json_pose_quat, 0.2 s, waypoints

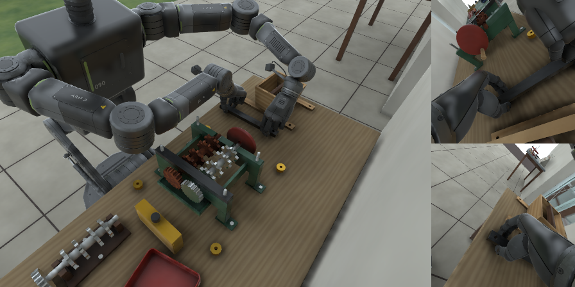R 366 288 795, -1 -1 -100, 0 100 -1, 23, tips 16 28 124, 25 66 126, 7 66 125, -10 42 56, -22 42 51. L 540 290 795, -1 -1 -100, 0 100 -1, 22, tips 15 -28 124, 24 -65 126, 6 -66 125, -10 -42 56, -22 -42 51. Base. Camera 781 -344 1455, -39 53 -76, 78 62 3
{"right": {"position": [0.366, 0.288, 0.795], "rotation": [0.003, 0.002, -1.000, 0.003], "gripper": 0.023, "thumb": [0.016, 0.028, 0.124], "index": [0.025, 0.066, 0.126], "middle": [0.007, 0.066, 0.125], "ring": [-0.010, 0.042, 0.056], "little": [-0.022, 0.042, 0.051]}, "left": {"position": [0.540, 0.290, 0.795], "rotation": [0.003, 0.002, -1.000, 0.005], "gripper": 0.022, "thumb": [0.015, -0.028, 0.124], "index": [0.024, -0.065, 0.126], "middle": [0.006, -0.066, 0.125], "ring": [-0.010, -0.042, 0.056], "little": [-0.022, -0.042, 0.051]}, "base": [0.000, 0.000, 0.000]}

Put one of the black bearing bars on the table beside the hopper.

{"right": {"position": [0.367, 0.288, 0.803], "gripper": 0.029, "thumb": [0.016, 0.023, 0.124], "index": [0.025, 0.071, 0.126], "middle": [0.007, 0.072, 0.125], "ring": [-0.010, 0.042, 0.057], "little": [-0.022, 0.041, 0.052]}, "left": {"position": [0.540, 0.290, 0.802], "gripper": 0.029, "thumb": [0.015, -0.023, 0.124], "index": [0.024, -0.070, 0.126], "middle": [0.006, -0.071, 0.125], "ring": [-0.010, -0.041, 0.058], "little": [-0.021, -0.041, 0.052]}}
